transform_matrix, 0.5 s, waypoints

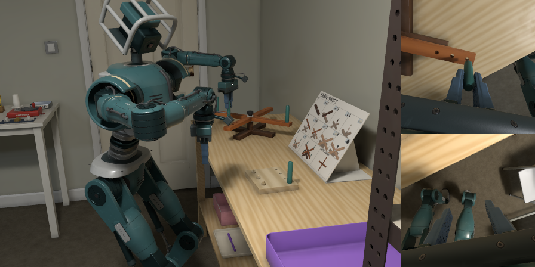R 331 -121 172, 0 1 -100, 33 -95 -1, 58. L 224 491 196, 1 0 -100, -27 -96 0, 17. Base. Camera 781 -1296 659, -35 89 -31, 93 36 -3
right matrix: 0.945 0.327 0.001 0.331 0.326 -0.945 0.007 -0.121 0.003 -0.006 -1.000 0.172; gripper: 0.058
left matrix: 0.963 -0.271 0.006 0.224 -0.271 -0.963 0.003 0.491 0.005 -0.005 -1.000 0.196; gripper: 0.017
base: 0.000 0.000 0.000

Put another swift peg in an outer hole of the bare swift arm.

right matrix: 0.945 0.327 0.001 0.332 0.327 -0.945 0.005 -0.121 0.003 -0.005 -1.000 0.172
left matrix: 0.963 -0.270 0.001 0.223 -0.270 -0.963 0.007 0.493 -0.001 -0.007 -1.000 0.182; gripper: 0.000
